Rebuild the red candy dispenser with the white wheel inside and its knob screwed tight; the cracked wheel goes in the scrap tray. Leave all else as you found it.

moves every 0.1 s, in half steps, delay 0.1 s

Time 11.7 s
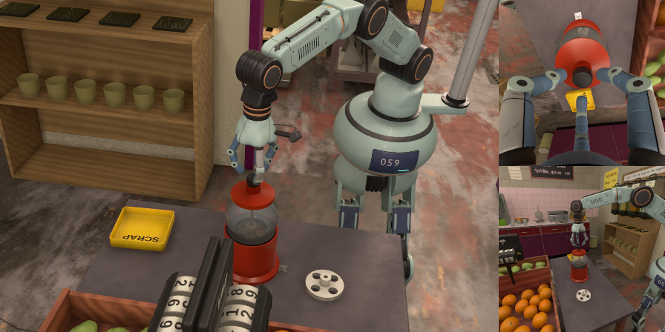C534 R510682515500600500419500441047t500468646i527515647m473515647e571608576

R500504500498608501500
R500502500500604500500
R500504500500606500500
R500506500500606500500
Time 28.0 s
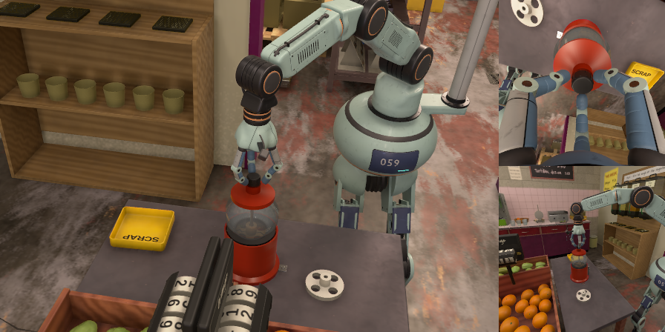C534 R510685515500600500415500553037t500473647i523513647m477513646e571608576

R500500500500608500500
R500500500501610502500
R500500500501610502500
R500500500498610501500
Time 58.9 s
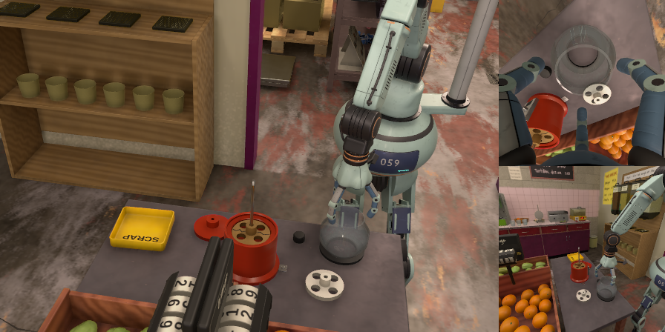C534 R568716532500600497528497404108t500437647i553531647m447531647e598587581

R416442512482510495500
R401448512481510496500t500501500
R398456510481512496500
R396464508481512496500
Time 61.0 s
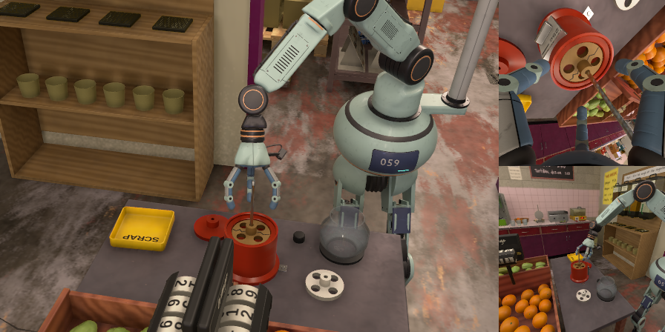C534 R510711525502589455504455411089t500449647i546527647m454526647e566601588

Rt500519500i489493500m511494500
Rt500518499
hold
Rt500506499m502499500
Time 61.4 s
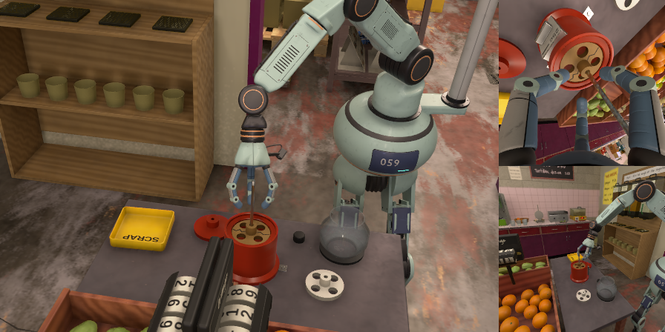C534 R510711525502589455504455411044t500477648i529517647m471517647e566601588

hold
hold
R500516490
R501534480
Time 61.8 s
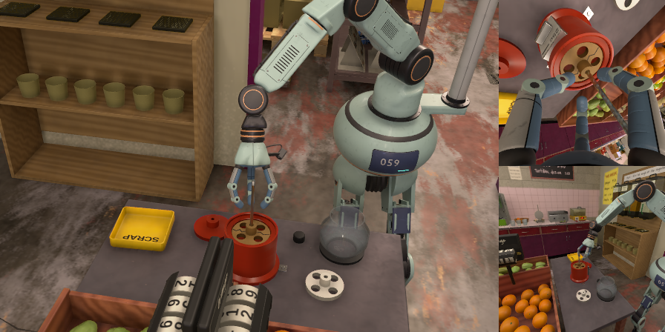C534 R510713524502589455504455411040t500481647i528516647m472516647e566602587

R500546476
R500546476
R501534480
R502522489
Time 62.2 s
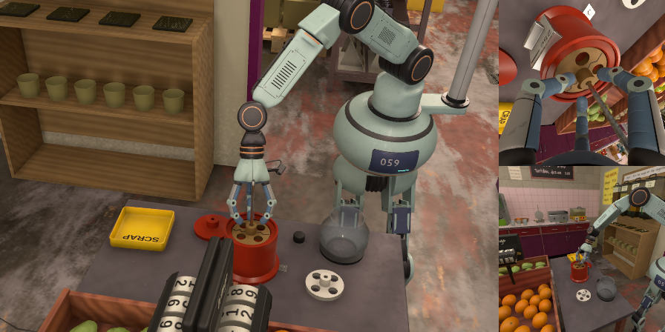C534 R510722519502589455504455411040t500481647i528516647m472516647e563608583

R501510494
hold
Rt500499500
hold
Ri492495500m508495500
Rt500505500i492495502m508495502
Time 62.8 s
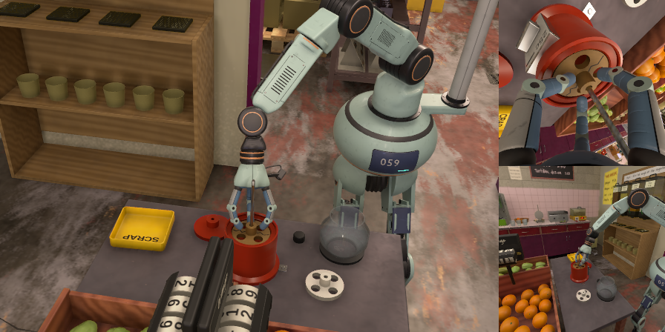C534 R510723519501589455504455411039t500481647i528516647m472516647e563609582

Rt500508500i492495502m508495502
Rt500507500i492496501m508495501
Rt500501500i489494499m510494499
Rt500497500i489495499m510494499
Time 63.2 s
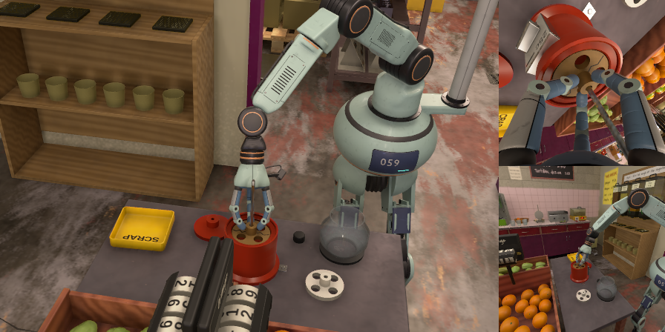C534 R510723519501589455504455411022t500488647i520511649m480511649e563609582

Rt500496500i489495499m511495499
Ri486496497m513496498
Rt500499500m515497497
Ri485496496
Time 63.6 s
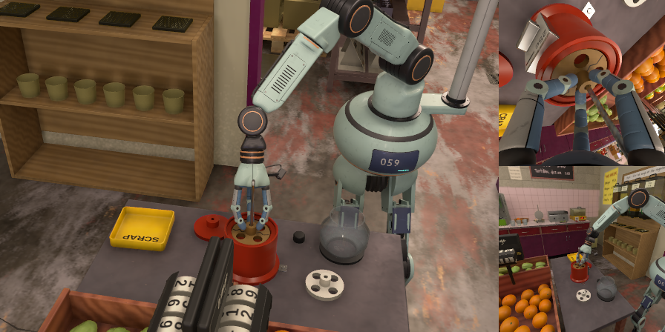C534 R510722519501589455504455411022t500484647i519509652m482508652e563609582

hold
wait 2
R500490500
R500470500
R500444500
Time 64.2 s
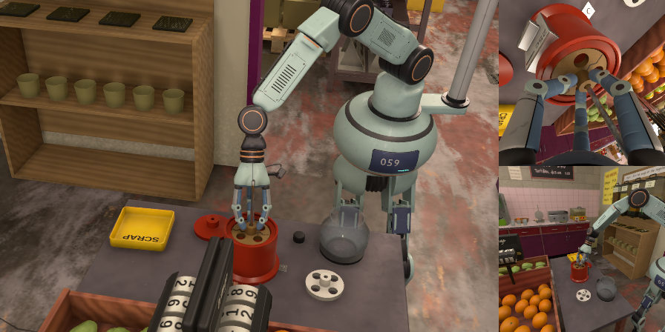C534 R510721519502589455504455411021t500484647i519508652m481508652e564607583

R499420503
R499406503
R498398501
R499394503
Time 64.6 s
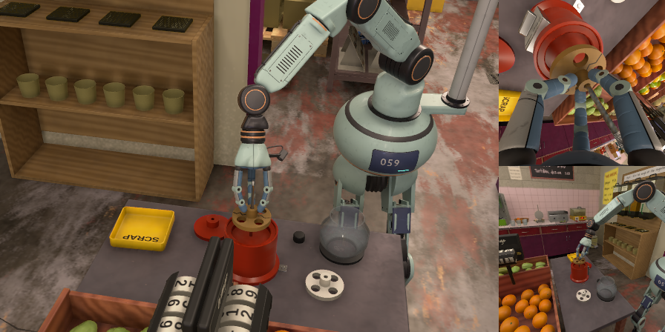C534 R510703519501589455504455411021t500484647i519508652m481508652e570598588

R499394503
R499402503
R497412502
R491430504500502500500
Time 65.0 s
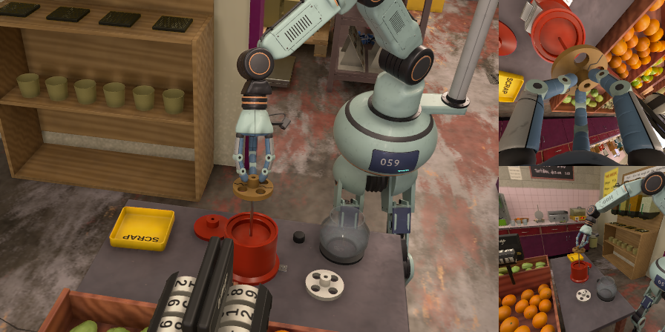C534 R510681519501589455504455411021t500484647i519508652m482508652e575591592

R480452506500504500500
R459484514500510500500
R439508520500516500500
R424528523500524500500
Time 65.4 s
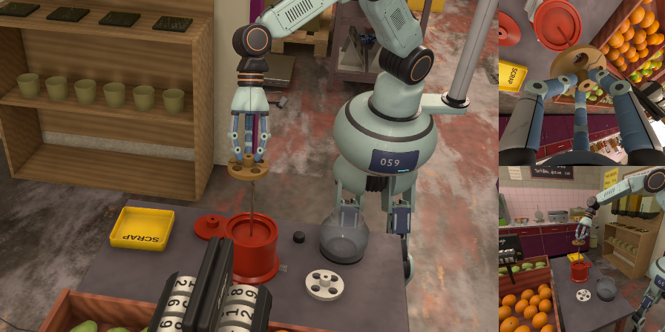C534 R503673522499589455499455411021t500484647i519508652m481508652e573592594

R416544526500530500500
R417554528500530500500
R417560528500532500500
R419562527498532501500
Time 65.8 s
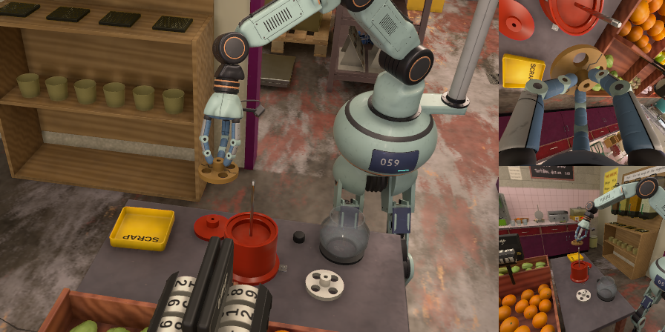C534 R485683528490589456480455413021t500484647i519508652m481508652e562600593

R423564526498532501500
R425568525500532500500
R425570525501532502500
R428572523499532503500
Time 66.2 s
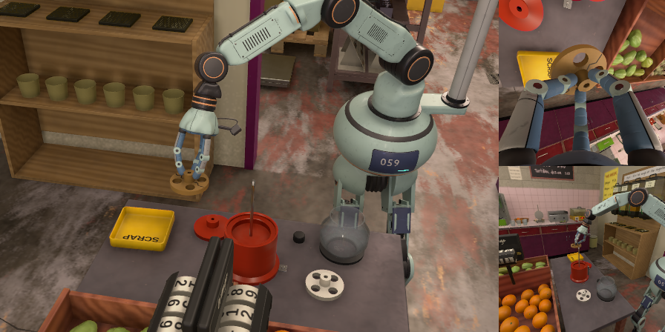C534 R468697534481589460459455420021t500484647i519508652m481508652e552612593

R431574523499532503500
R433576522500532500500
R434578521500532500500
R440582519499532503500
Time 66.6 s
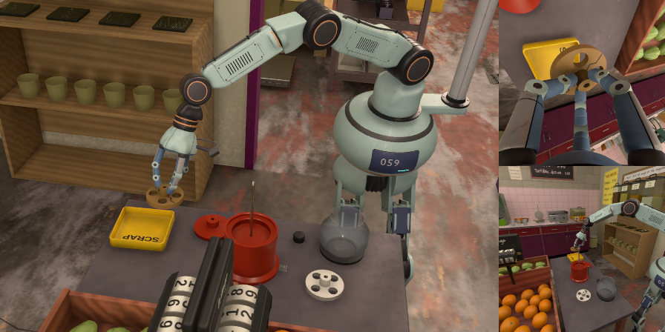C534 R452714539472590466441456432021t500484647i519508652m481508652e544629593

R446582517499530503500
R457578512501522502500
R470572509501514502500
R485554503498508501500
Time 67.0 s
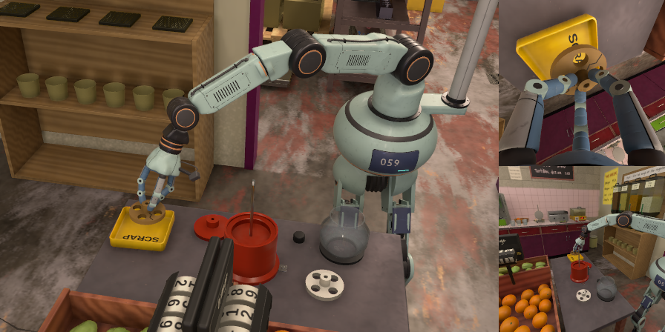C534 R441731543465590472430456444021t500484647i519508652m481508652e538648593

R496536501
R500518500
hold
hold
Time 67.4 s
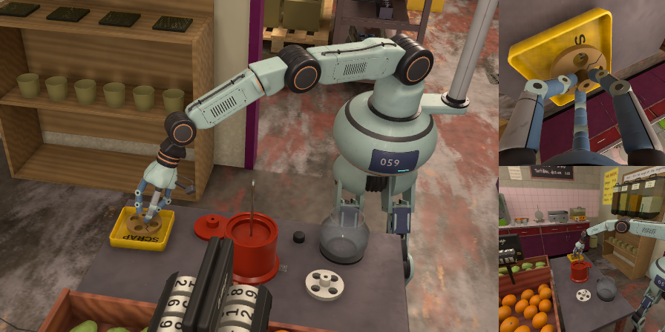C534 R440738544464589472429455446021t500484647i519508652m481508652e538653593

hold
R500502500
R500506500
R500508500
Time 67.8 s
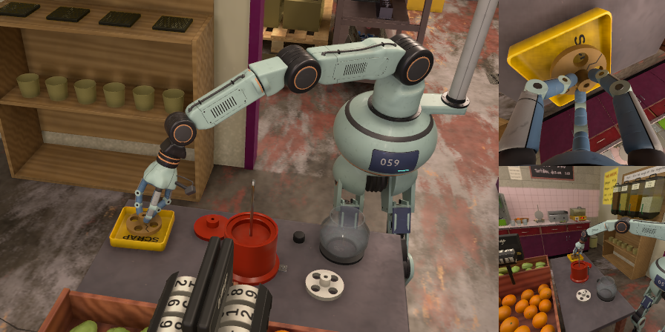C534 R440739544464589472429455446021t500484647i519508652m481508652e538653593

R502508499
R502510499
R500510500
R500510500
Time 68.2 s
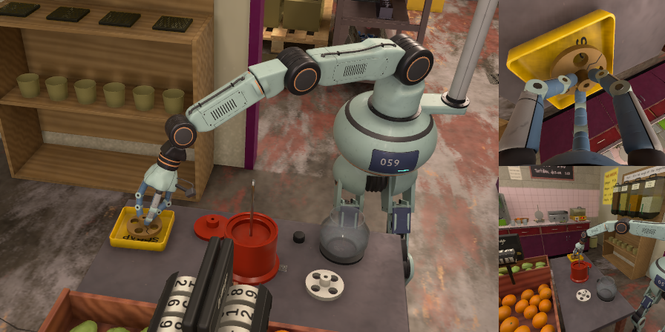C534 R440740543464589472429455446021t500484647i519508652m481508652e538654593

R500510500
R500510500
R500510500
R500508500
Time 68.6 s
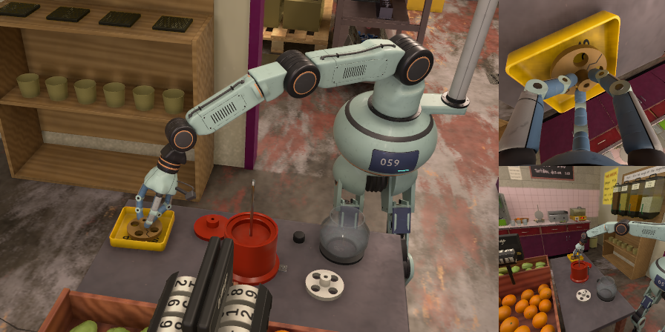C534 R440743543464589472429455446021t500484647i519508652m481508652e537657593

R500508500
R500508500
R500510500
R500510500
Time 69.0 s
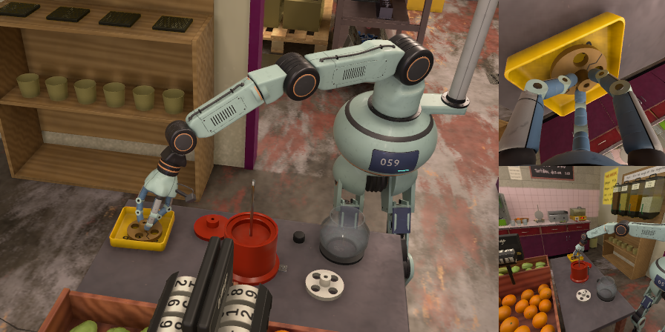C534 R440745543464589472429455446021t500484647i519508652m481508652e537659593

R500500500
hold
R500500500
hold
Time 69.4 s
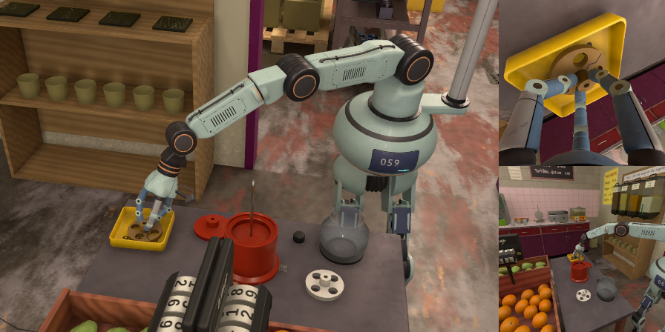C534 R440745543464589472429455446021t500484647i519508652m481508652e537659593

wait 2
Rt500497500i494500498m505500498
Ri508506499m492506499
hold
Ri507507499m493507499
Ri507505498m493505498
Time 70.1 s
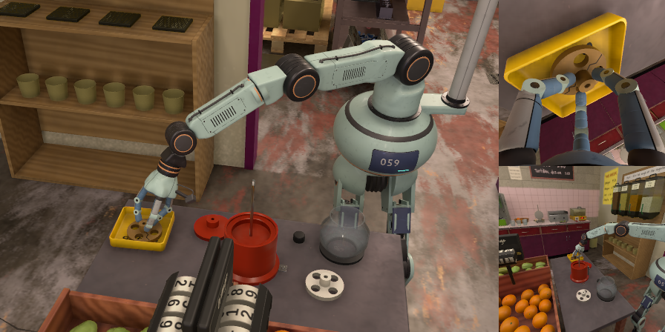C534 R440745543464589472429455446034t500481647i525513651m475513651e537659593

Ri504503498m496503498
Ri502502497m498501497
Ri500500497m500500497
hold
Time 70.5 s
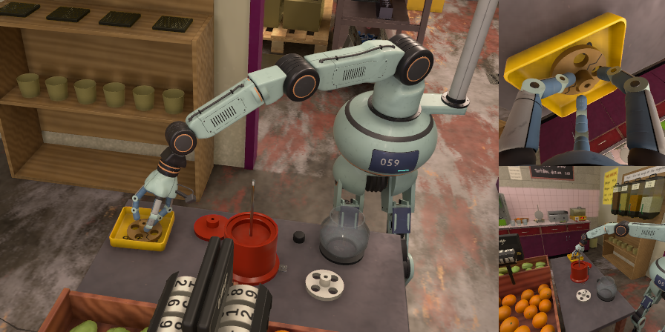C534 R440745543464589472429455446038t500481647i528515647m472515647e537659593

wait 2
Rm500501500
R500498500
R500482500
R501462502i500501500
R506440501
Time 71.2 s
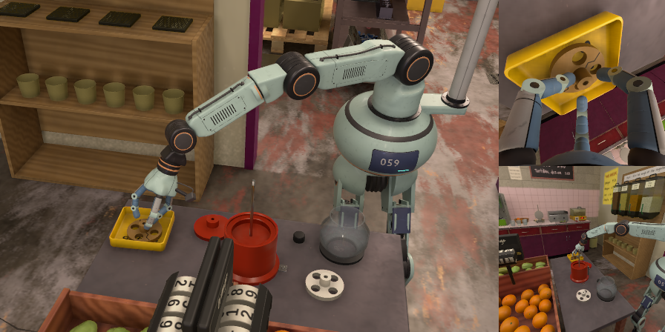C534 R440741543464589472429455446039t500481647i528516647m473516647e538655593

R514430503
R535430508500504500500
R560436512502506499500
R582444517502508499500
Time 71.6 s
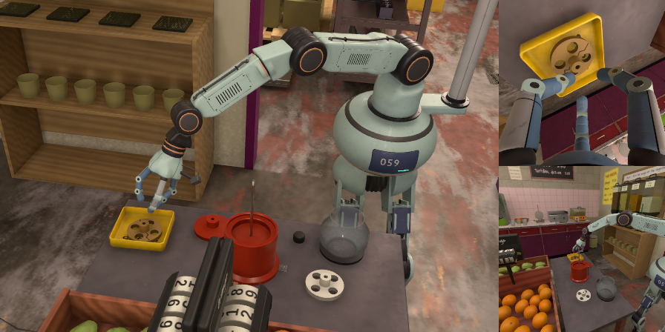C534 R448726545463589473428454448039t500481647i528516647m473516647e543632592

R593458519502510499500
R599466517500512500500
R603472512502512499500
R607478507502512499500
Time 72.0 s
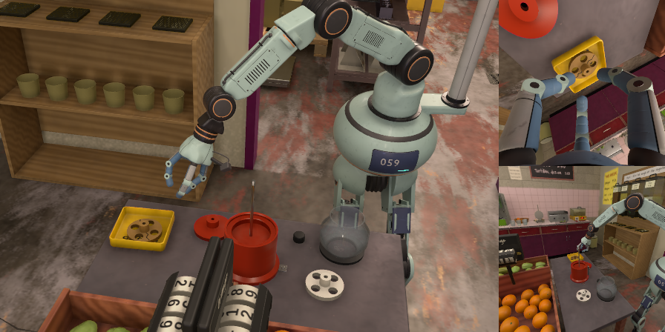C534 R469718548461589476424454454039t500481647i528516647m473516647e556609591

R607484504501512497500
R607488497501512497500
R605490491502512499500
R602494483502512499500
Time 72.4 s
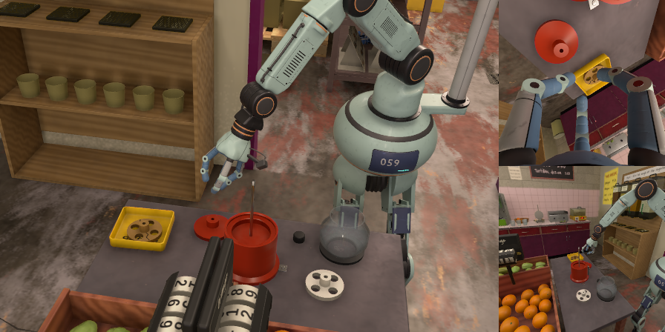C534 R493715548459589480420454461039t500481647i528516647m473516647e570596590

R602496476500512500500
R601498467500512500500
R601500460500512500500
R596506453500512500500
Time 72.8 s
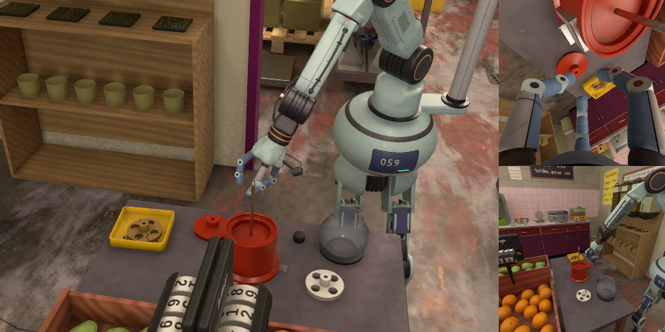C534 R515714541458589483417454468039t500481647i528516647m473516647e583591586

R594510445500514500500
R589512439500514500500
R584514435500512500500
R578520430499510498500
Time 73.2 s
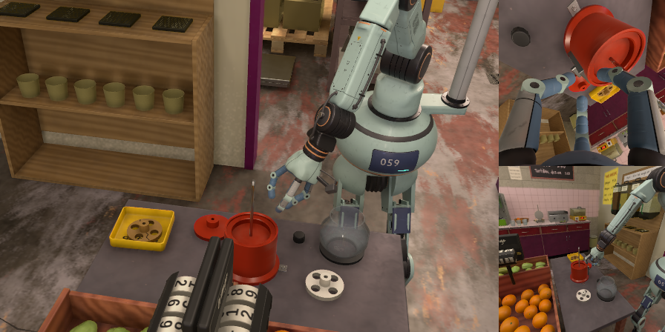C534 R534717528456589488415454475039t500481647i528516647m473516647e593592578

R575524426499512498500
R570526425500512500500
R569532424500510500500
R563540423499510498500
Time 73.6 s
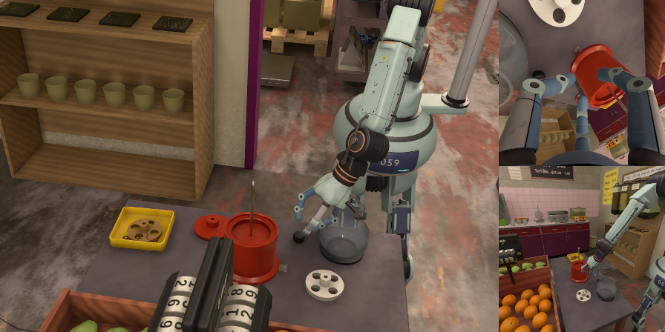C534 R549723511455589492413454483039t500481647i528516647m473516647e600600567

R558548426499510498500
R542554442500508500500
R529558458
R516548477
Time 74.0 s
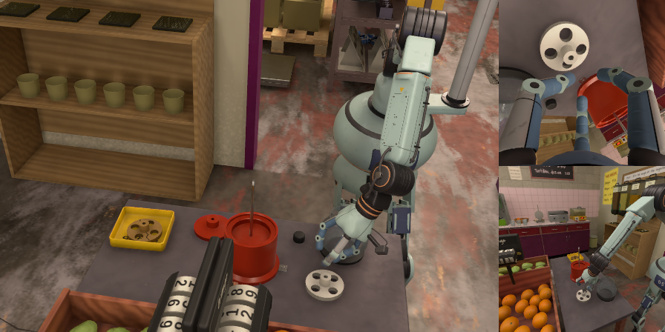C534 R559734498455589496412455488039t500481647i528516647m473516647e604613556

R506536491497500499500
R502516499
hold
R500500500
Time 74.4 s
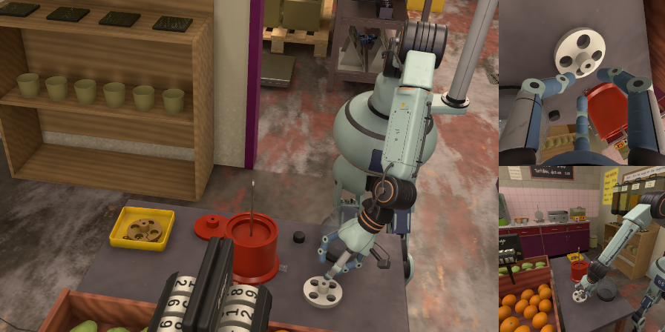C534 R560739497455589495412455488039t500481647i528516647m473516647e604617554

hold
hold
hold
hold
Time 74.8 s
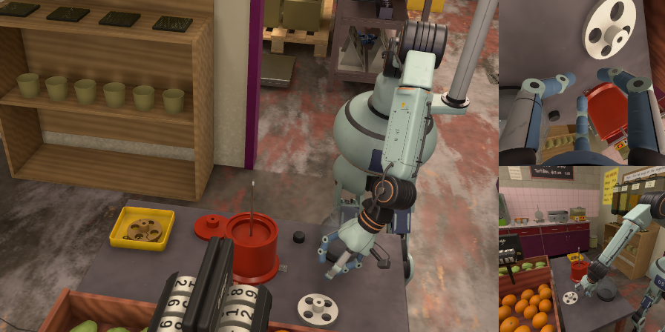C534 R560739497455589494412455488039t500481647i528516647m473516647e604617554

R494494485500494500500
R489488466500488500500
R484488448500478500500
R480492436500470500500
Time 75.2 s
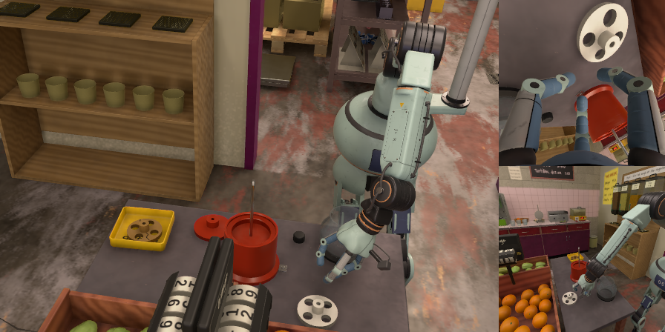C534 R557737490456589490413455480039t500481647i528516647m473516647e603618553

R480506436500468500500
R481524448500470500500
R487540467500478500500
R495546486500486500500
